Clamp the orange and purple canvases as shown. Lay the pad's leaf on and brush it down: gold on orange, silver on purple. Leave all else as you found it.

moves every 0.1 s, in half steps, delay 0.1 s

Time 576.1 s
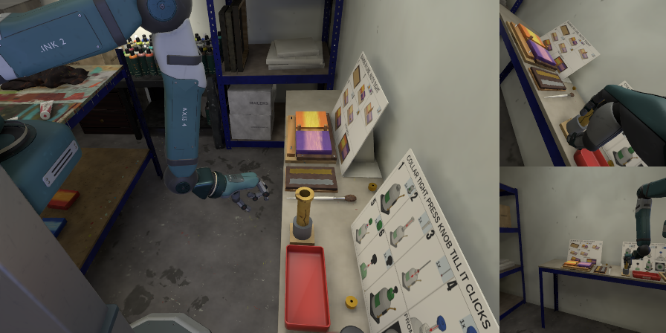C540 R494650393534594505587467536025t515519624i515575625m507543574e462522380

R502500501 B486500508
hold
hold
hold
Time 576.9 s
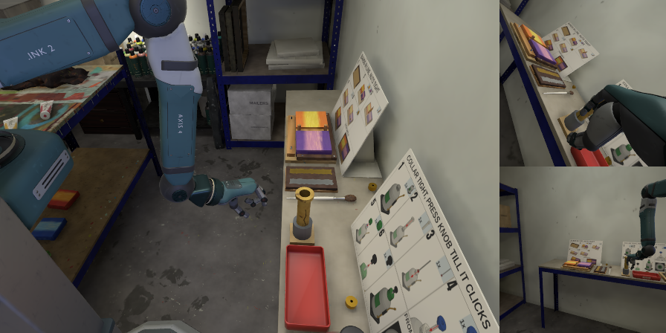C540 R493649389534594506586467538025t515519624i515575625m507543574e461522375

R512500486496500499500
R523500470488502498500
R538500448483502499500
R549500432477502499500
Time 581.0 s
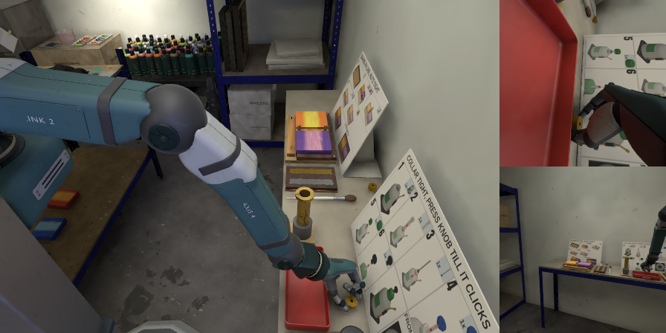C540 R548676338534581453581500558013t516526624i515566625m507543574e467553345

Rt500499500i500497500
Rt500503499i500496499
Rt501508498i501493498m500500497
Rt501510497i501492497
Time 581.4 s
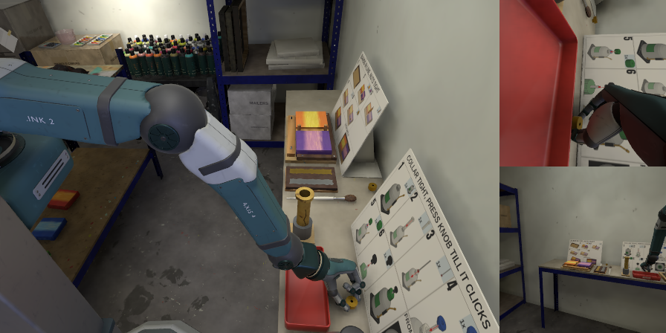C540 R548676338534581453581500558012t515527624i515564626m507543574e468553345

Rt501511498i502491498m500500497
Rm500500497
Rt500509498i501491498m500500497
Rm500500497
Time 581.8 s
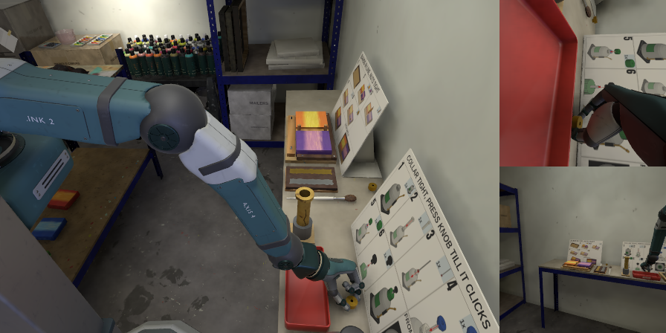C540 R548676338534581453581500558010t515528624i516564626m507544569e467553345

hold
Rt501509498m500500497
hold
R500498500m500500497
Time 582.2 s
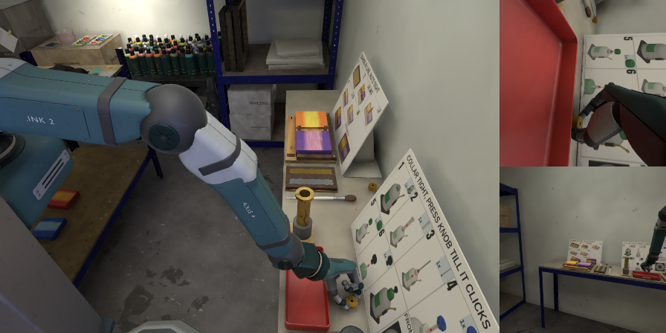C540 R548676338534581453581500558010t515528624i515563626m507544566e468553345

R500488500
R499472502
R495450503m500501499
R484434510
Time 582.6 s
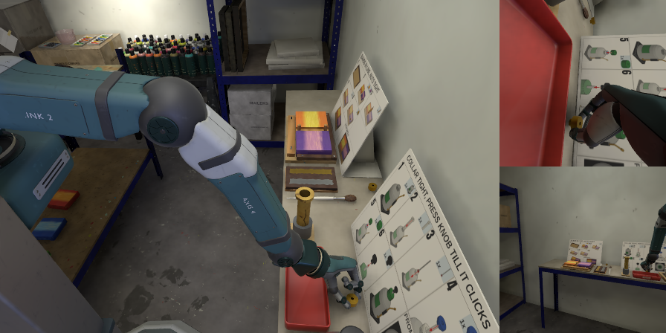C540 R548673338535581453581500558010t515528624i515563626m507544564e468551345

R454448524500496500500
R424472541500492500500
R407492550500490500500
R405498551500490500500
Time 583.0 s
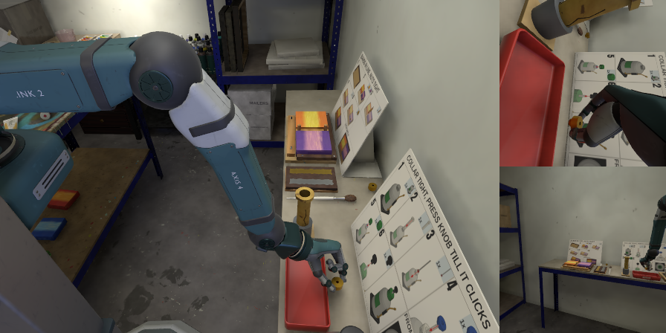C540 R537664344537581454579499561011t516528624i515563626m507545563e468537347

R404500553500488500500
R406500557499488502500
R409500562499486502500
R412500568500484500500
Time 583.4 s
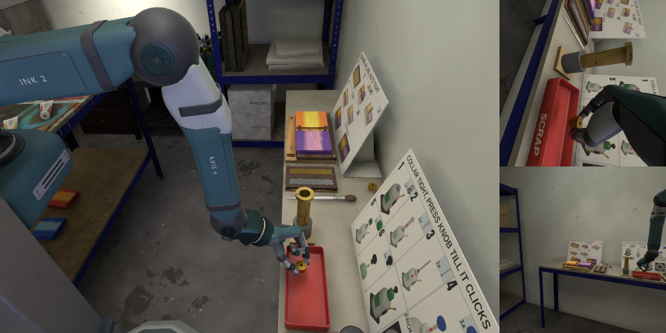C540 R517663356540581457573499568011t516528624i515563626m507545563e467531354

R419500573500482500500
R425498578500480500500
R430498585500476500500
R434498588500476500500
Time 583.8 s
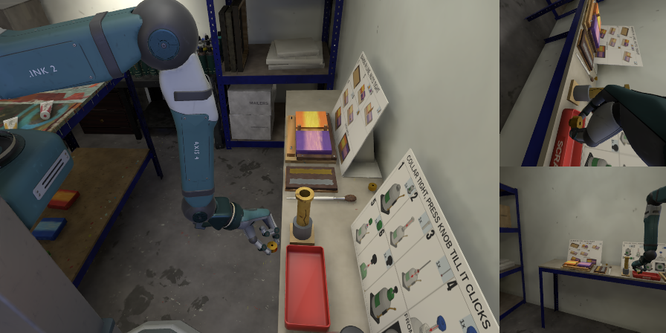C540 R501663371546581463563499578011t516528624i515563626m507545563e466530365

R440498591500474500500
R442496595500474500500
R443496596500472500500
R445496597500472500500
